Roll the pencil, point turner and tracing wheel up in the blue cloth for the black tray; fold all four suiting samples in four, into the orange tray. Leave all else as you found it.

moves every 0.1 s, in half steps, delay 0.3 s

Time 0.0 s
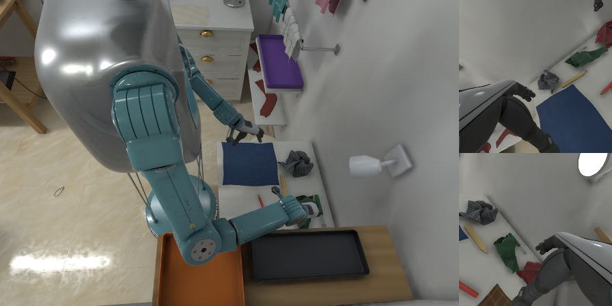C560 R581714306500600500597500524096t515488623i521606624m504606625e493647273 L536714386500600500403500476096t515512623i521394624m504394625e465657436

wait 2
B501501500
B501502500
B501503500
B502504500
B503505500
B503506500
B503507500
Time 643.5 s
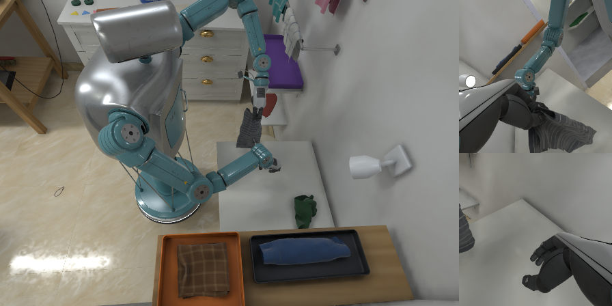C560 R564752374482598513598518506033t515523624i521570626m504571625e487700326 L544704412501598483494517598000t515462625i521450626m505453626e515618492

R500458500499500498500e492460512 L500458500e492458497
R498452501e492456512 L500450500e489452496
R498446501e494452511 L500446500e489450496
R500450500e496450511 L500450500e491452495
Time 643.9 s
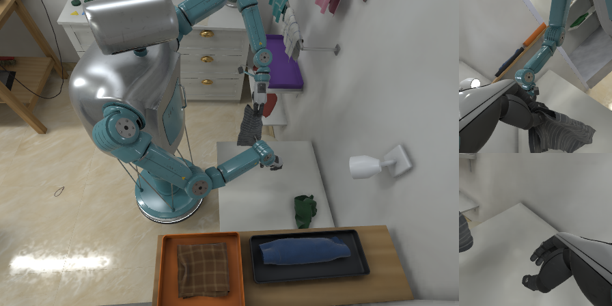C560 R564743374482598512598517506033t515523624i521570626m504571625e486692329 L544695412502598482494518598000t515462625i521450626m505453626e514610492

R500454500e496452511 L500454500e492456497
R500456500e496454511 L500456500e494458496
R500456500e496454511 L500456500e494458496
R500460500e496454511 L500460500e495460498
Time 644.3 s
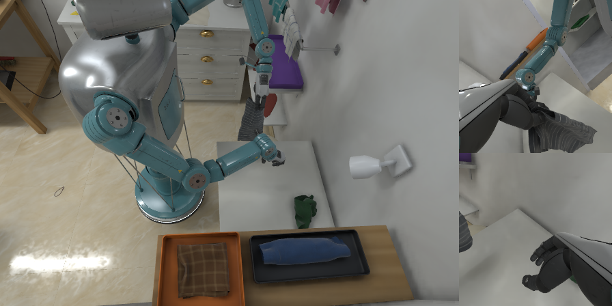C560 R564734374483598512598517506033t515523624i521570626m504571625e485682331 L544686412502598482494518598000t515462625i521450626m505453626e512600491

R500460500e497452508 L500460500e495460498
R500458500e497452508 L500456500e495458498
R500456500e497452508 L500456500e495458498
R500456500e497452508 L500456500e497456497
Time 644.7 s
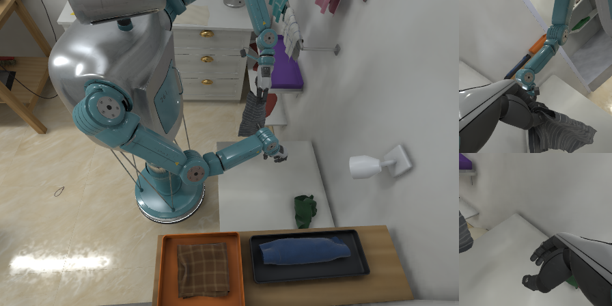C560 R564725374482598512598517506033t515523624i521570626m504571625e484672333 L544677412502598482494518598000t515462625i521450626m505453626e511591490

R500456500e497452508 L500456500e496456495
R500458500e497452508 L500458500e497458497
R500458500e497452508 L500458500e497458497
R500454500e499452507 L500454500e497456497
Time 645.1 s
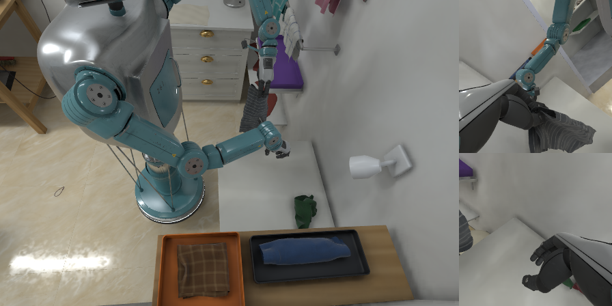C560 R564715374483598512598517506033t515523624i521570626m504571625e483662335 L544667412502598482494518598000t515462625i521450626m505453626e510582490

R500452500e499452507 L500454500e497456497
R500454500e499452507 L500456500e497456497
R500456500e499454507 L500456500e497456497
R500458500e499454507 L500458500e497458499
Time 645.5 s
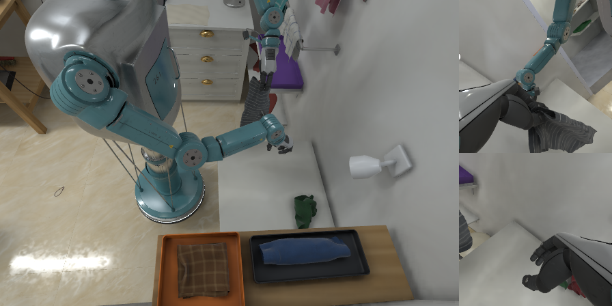C560 R564706374482598512598517506033t515523624i521570626m504571625e482652336 L544658412502598482494518598000t515462625i521450626m505453626e509573489

R500460500e499454507 L500458500e497460499
R500458500501500502500e499454507 L500456500e497458499
R500460500e499456507 L500458500e497458499
R500460500e498458505 L500460500e499460498
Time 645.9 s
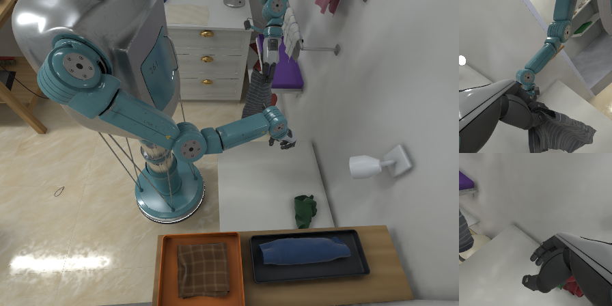C560 R564697374483598512598517506033t515523624i521570626m504571625e482642337 L544649412502598482494518598000t515462625i521450626m505453626e508564489

R500462500e498460505 L500462500e499462498
R500460500e498460505 L500462500e499462498
R500462500e498460505 L500462500e499462498
R500462500e496460506 L500462500e500462500
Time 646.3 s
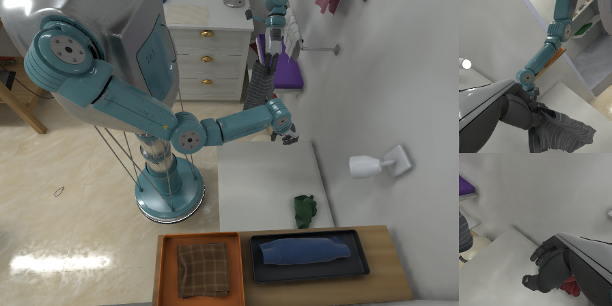C560 R564688374482598513598518506033t515523624i521570626m504571625e482633339 L544640412502598482494518598000t515462625i521450626m505453626e508555489

R498468501e497460508 L500468500e502466499
R498476501e497464508 L500474500e504472498
R500484500e499478507 L500484500e502482499
Re500492504 L500492500e500492500
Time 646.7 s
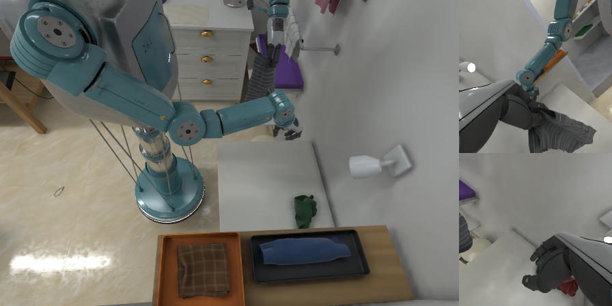C560 R564680374482598513598517506033t515523624i521570626m504571625e481624340 L544632412502598482494518598000t515462625i521450626m505453626e508547488

Le500498500
hold
hold
L500500500
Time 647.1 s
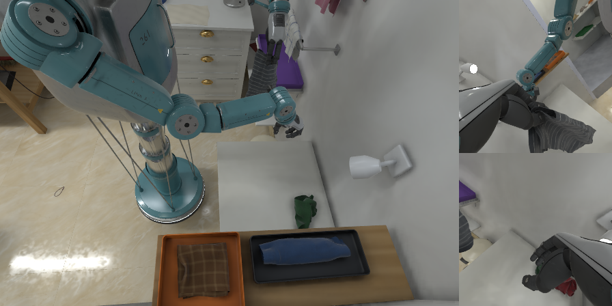C560 R564678374482597513598518506033t515523624i521570626m504571625e481621341 L544630412502598482494518598000t515462625i521450626m505453626e508545488

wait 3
R470494482498492495500 L498490501500502500500
R439490466496482491500 L496482500500506500500e496498506
R422490456495478489500 L493478499500508500500e495498509
R422488456495478489500e430540420 L493478499498508501500e495498509
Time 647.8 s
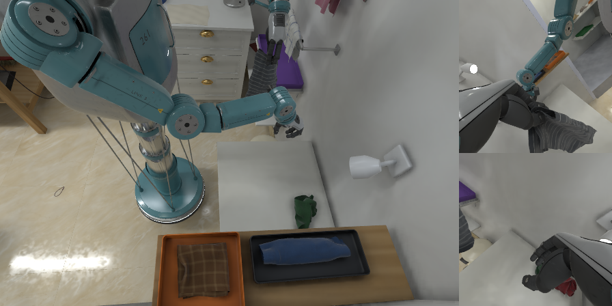C560 R563678374482598512598517507033t515523624i521570626m504571625e479623339 L544630412502598482494518598000t515462625i521450626m505453626e508545488

R422490458496478491500 L496478500498506501500e496498506
R423490460496478491500 L497480499498508501500e496498506
R423490460496478491500 L496478500498508501500e497500508
R422490458495478489500 L496478500498508501500e495498509
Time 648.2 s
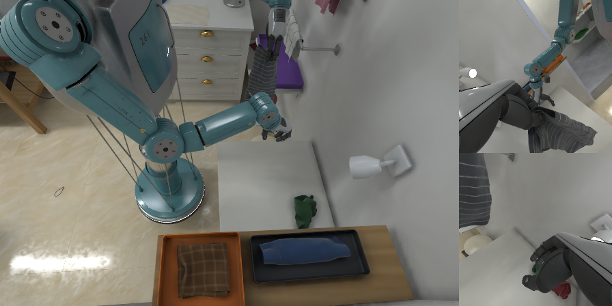C560 R546675364490599506597508523033t515523624i521570626m504571625e463633322 L543625412500598481500519598000t515462625i521450626m505453626e507544490

R422490458495478489500 L496480500498506501500e497502508
R423490460496478491500 L496480500498506501500e497502508
R428490460498478495500 L496480500498508501500e497502508
R428492460500478496500 L496478500498508501500e497502508
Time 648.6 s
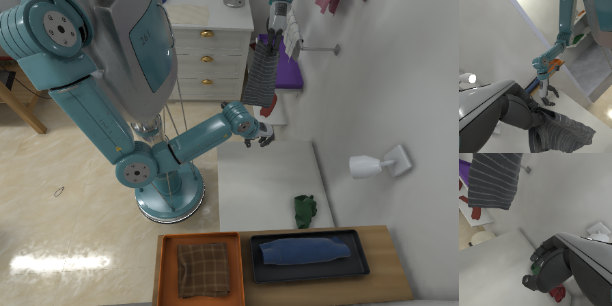C560 R532674356497600502593502536033t515523624i521570626m504571625e448635308 L542621412499598480505520598000t515462625i521450626m505453626e506544492

R429492459503478497500 L496478500498506501500e496504511
R429492459504478498500 L494478501496506502500
R429492459504478498500 L494480501496506500500
R428492460503478497500 L496480500497506499500
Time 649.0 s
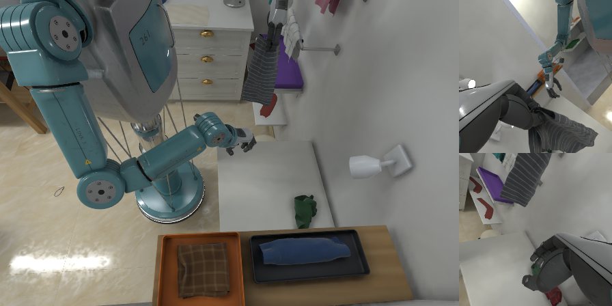C560 R517671347502600501586498551033t515523624i521570626m504571625e433629294 L541617412497598479510521597000t515462625i521450626m505453626e506545494

R429492459503478497500 L496478500498508501500e499506507
R429492459504478498500 L496478500498508501500e500510509
R429492459504478498500 L496480500496506502500e498508510
R435492461503480497500 L496480500496506502500e499506507
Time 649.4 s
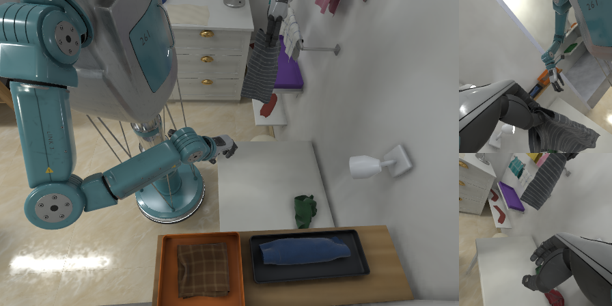C560 R502670339505600503577494564033t515523624i521570626m504571625e420616281 L540613412497597477514523596000t515462625i521450626m505453626e505545495

R459496477502488499500 L496488502498504501500
R485498491 L498496501
hold
R500500500500500500500
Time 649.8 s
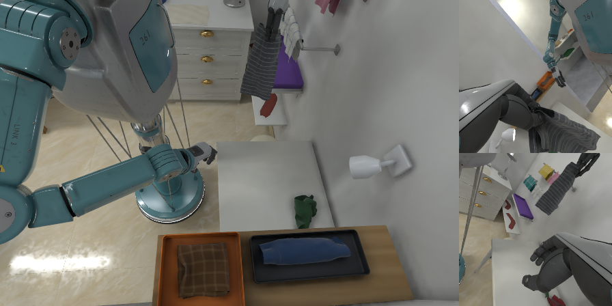C560 R488668330506600506566491574033t515523624i521570626m504571625e414597271 L539608412495597475518526595000t515462625i521450626m505453626e505547497

hold
hold
hold
hold
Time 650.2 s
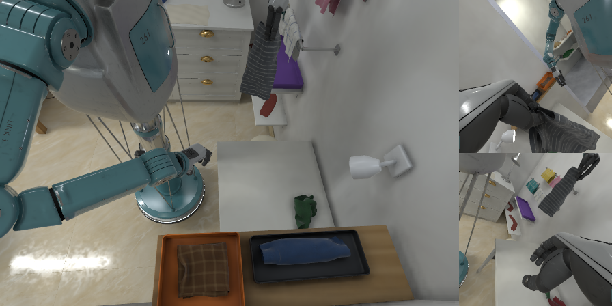C560 R487668330506600507566491575033t515523624i521570626m504571625e414596271 L539608412494597475518526595000t515462625i521450626m505453626e505547497

hold
hold
hold
hold
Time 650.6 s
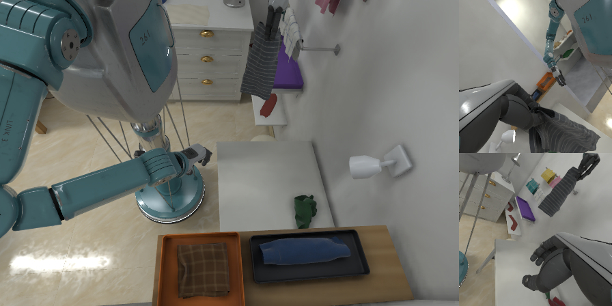C560 R487668330506600507566491575033t515523624i521570626m504571625e414597271 L539608412495597475518526595000t515462625i521450626m505453626e505547497

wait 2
B501500496
B503499489
B505498480
B507496471
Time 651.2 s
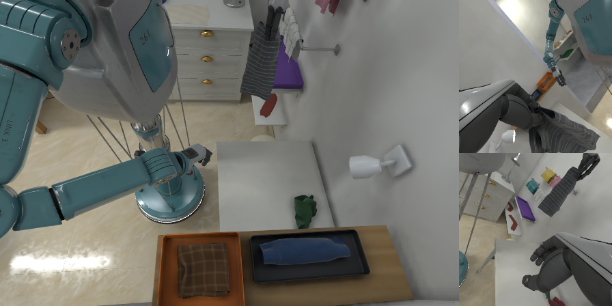C560 R487668330506600507566491575033t515523624i521570626m504571625e414597271 L539608411494597475519526595000t515462625i521450626m505453626e505547497

B509496463
B511495456
B512494449
B514493442
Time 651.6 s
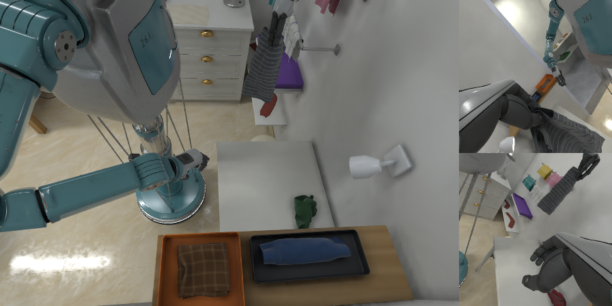C560 R484668324507600506572491569033t515523624i521570626m504571625e406597271 L542608400492597476527526593000t515462625i521450626m505453626e515547488

B515493436
B516492431
B517491427
B519491424
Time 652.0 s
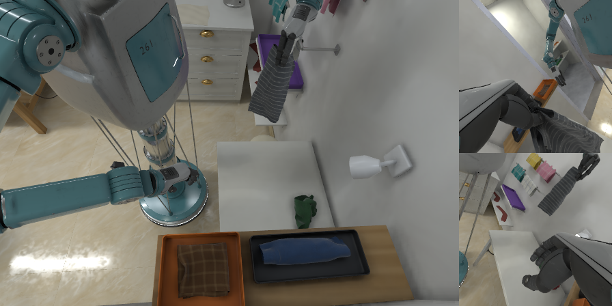C560 R475668311508600505583491555033t515523624i521570626m504571625e389596273 L545608377488597477542526587000t515462625i521450626m505453626e534547468

B519491421
B519490419
B519490418
B520490418
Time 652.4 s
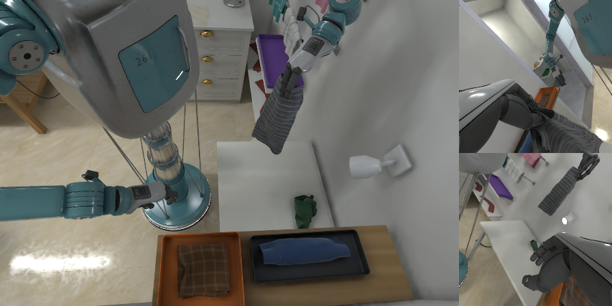C560 R460668298508600503593491535033t515523624i521570626m504571625e367596280 L543608345483597481561526575000t515462625i521450626m504452626e553547436

B519490419
B519490421
B518491424
R500500500 B517492428
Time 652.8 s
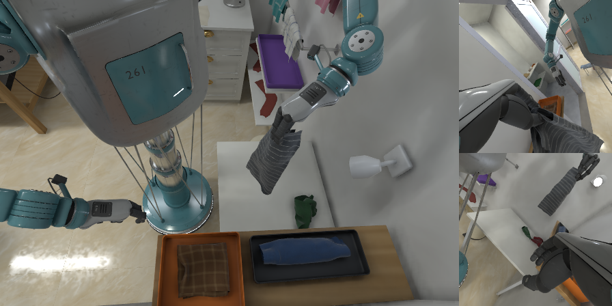C560 R440668287509600501599491511033t515523624i521570626m504571625e346596292 L533608312479597485578526558000t515462625i521450625m504452626e565547398

B516492432
B515492438
B513493444
B512494450
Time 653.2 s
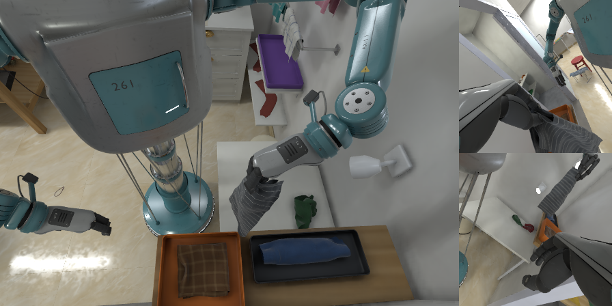C560 R421668282509600499599491489033t515523624i521570626m504571625e331597308 L517608286476597490589525539000t515462625i521450625m504452626e568547363

B510496457
R501500502 B508497465
B506497474
B505498482
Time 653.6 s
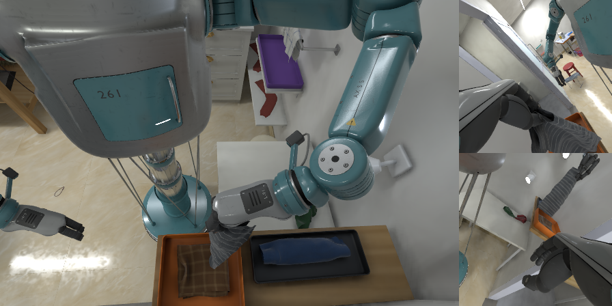C560 R407668281509600498596491473033t515523624i521570626m504571625e322597321 L502608270475597494593525525000t515462625i521450625m504452626e564547338

B503499490
hold
hold
hold
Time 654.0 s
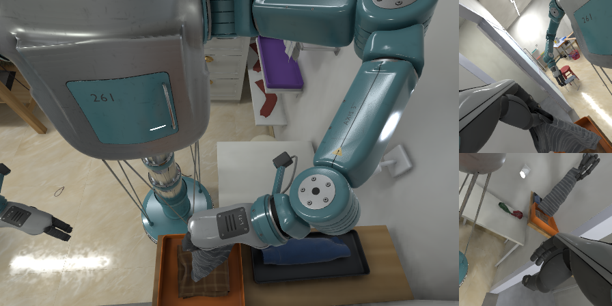C560 R402668281509600497594491468033t515523624i521570626m504571625e319597326 L496608265475597496595525519000t515462625i521450625m504452626e562547329

hold
L499500498
hold
hold
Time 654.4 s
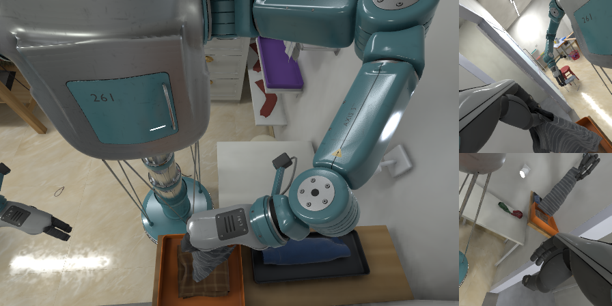C560 R402668281508600497594491468033t515523624i521570626m504571625e319597326 L497608265475597495595526519000t515462625i521450625m504452626e562547329

hold
hold
hold
hold
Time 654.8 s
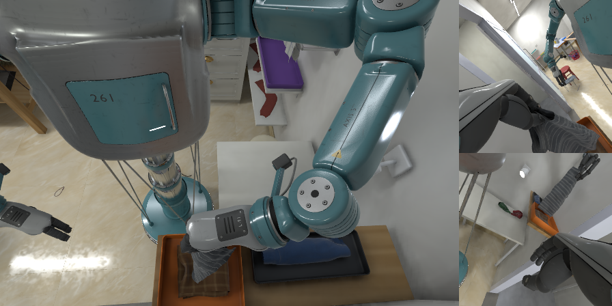C560 R402668281508600497594491468033t515523624i521570626m504571625e319597326 L497608265475597495595526519000t515462625i521450625m504452626e562547329

hold
hold
hold
hold
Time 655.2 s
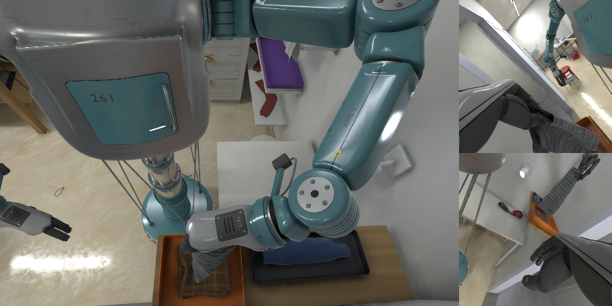C560 R402668281508600497594491468033t515523624i521570626m504571625e319597326 L497608265475597496595526519000t515462625i521450625m504452626e562547329

hold
hold
hold
hold
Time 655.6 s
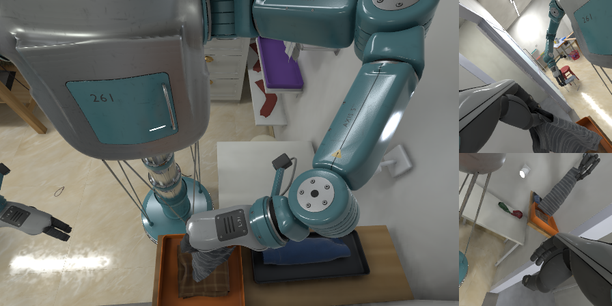C560 R402668281508600497594491468033t515523624i521570626m504571625e319597326 L497608265475597496595526519000t515462625i521450625m504452626e562547329

hold
hold
hold
hold
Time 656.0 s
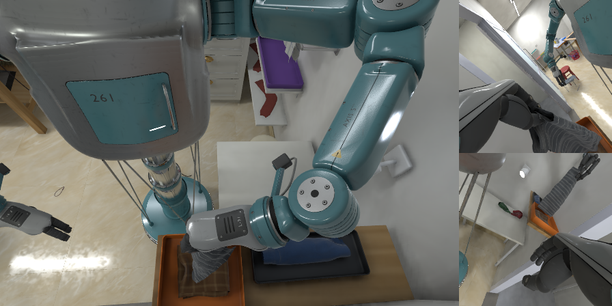C560 R402668281508600497594491468033t515523624i521570626m504571625e319597326 L497608265475597496595526519000t515462625i521450625m504452626e562547329

hold
hold
hold
hold
hold
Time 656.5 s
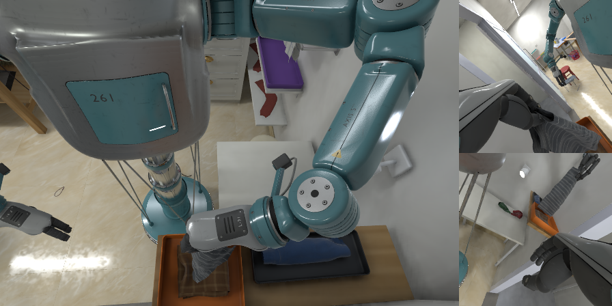C560 R402668281508600497594491468033t515523624i521570626m504571625e319597326 L497608265475597496595526519000t515462625i521450625m504452626e562547329

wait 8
L494502496500502500500
L488502492499504498500
L484502489499506498500
L486502489499506498500
L486504489500506500500
L487504490500506500500
L487504490499504498500
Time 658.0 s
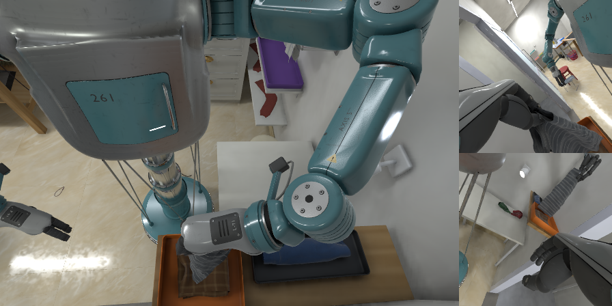C560 R402668281508600497594491468033t515523624i521570626m504571625e319597326 L494609263476597496596525516000t515462625i521450625m504452626e560547325

L488506492501504497500
L489508494501504497500
L489508494499504498500
L489506494499504498500
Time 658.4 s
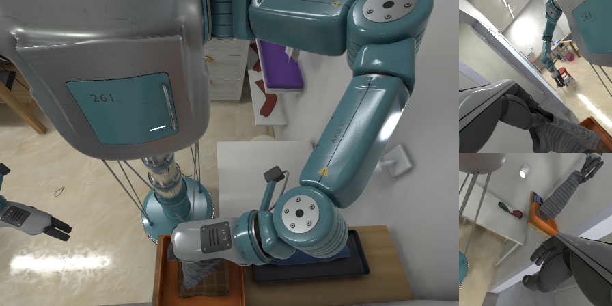C560 R402668281508600497594491468033t515523624i521570626m504571625e319597326 L492609261476597497596524513000t514462625i521450625m504452626e557548322

L489506494
L489506494501502497500
L489506494501504497500
L492508497
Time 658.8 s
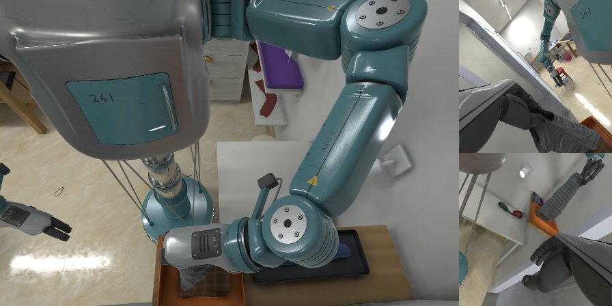C560 R402668281508600497594491468033t515523624i521570626m504571625e319597326 L489611260478597498597522510000t514462625i521450625m504452626e555548319

L497510497
L499512498
L498512501
L498512501
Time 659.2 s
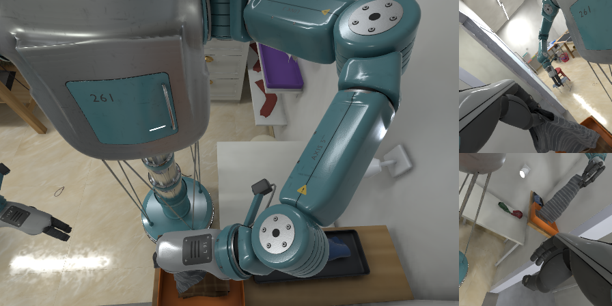C560 R402668281508600497594491468033t515523624i521570626m504571625e319597326 L487613259479598499597521508000t514462625i521450625m504452626e553549317

L498510501
L498506501
hold
L500500500
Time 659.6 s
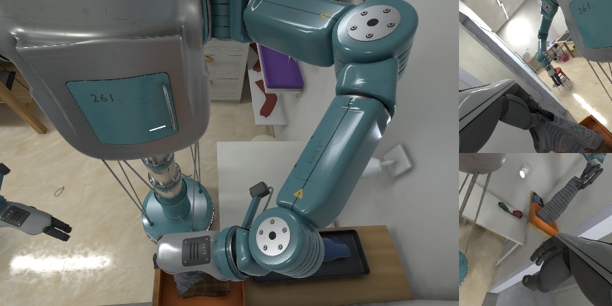C560 R402668281508600497594491468033t515523624i521570626m504571625e319597326 L487615259479598499597521508000t514462625i521450625m504452626e553550317

hold
hold
hold
hold
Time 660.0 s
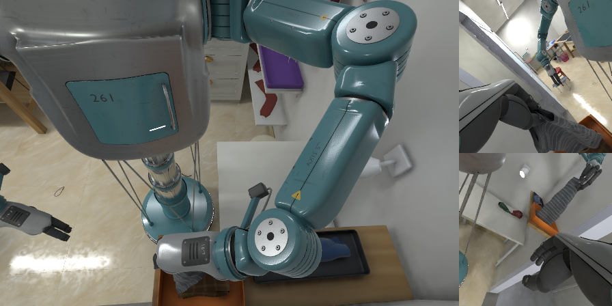C560 R402668281508600497594491468033t515523624i521570626m504571625e319597326 L487616259479598499597521508000t514462625i521450625m504452626e553550317

hold
hold
hold
hold
